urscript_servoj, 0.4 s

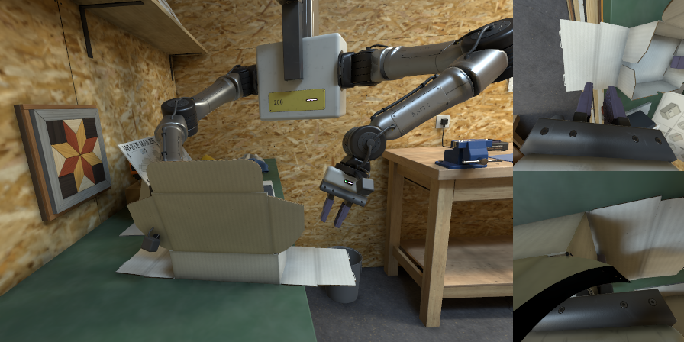R joints 72 10 -102 48 91 -75 23, 617 -110 23, -15 -4 -99, 27 -96 0, 3. L joints 89 48 -122 109 70 -36 82, 500 199 98, 25 -33 -91, 16 -91 37, 20. Torso joints 447. Base. Camera 1078 301 343, -88 -42 -22, -42 91 -6
servoj([1.2581, 0.1792, -1.7855, 0.8335, 1.5815, -1.3084, 0.4077]) # right
rq_move(248) # right
servoj([1.5548, 0.8368, -2.1209, 1.9048, 1.2205, -0.6341, 1.4273]) # left
rq_move(199) # left
set_torso([0.447])
set_base([0.000, 0.000, 0.0000])

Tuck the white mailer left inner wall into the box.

servoj([1.2640, 0.2206, -1.8011, 0.9485, 1.5418, -1.3053, 0.3196]) # right
rq_move(254) # right
servoj([1.3503, 1.0149, -2.0299, 2.1486, 0.7423, -0.7530, 1.9614]) # left
set_base([0.000, 0.000, 0.0004])
